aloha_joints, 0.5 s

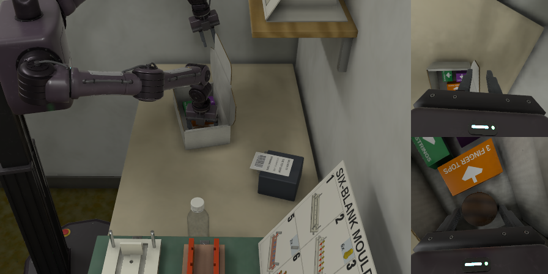R joints 79 -3 -112 48 -57 8 -104, 569 46 25, 5 16 -99, 94 -35 -1, 88. L joints 106 39 -112 63 -72 11 25, 656 327 245, 22 0 -97, 97 -1 22, 31. Torso joints 836. Base. Camera 316 -1369 1174, 14 76 -64, 98 -20 -2
[1.844, 0.677, -1.956, 1.106, -1.262, 0.188, 0.444, 0.28, 1.374, -0.053, -1.953, 0.838, -0.991, 0.141, -1.819, 0.80, 0.836, 0.000, 0.000, 0.000]

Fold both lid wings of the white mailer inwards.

[1.844, 0.675, -1.956, 1.106, -1.263, 0.187, 0.446, 0.28, 1.559, 0.223, -1.834, 1.215, -1.088, 0.153, -1.805, 0.76, 0.836, 0.000, 0.000, 0.000]
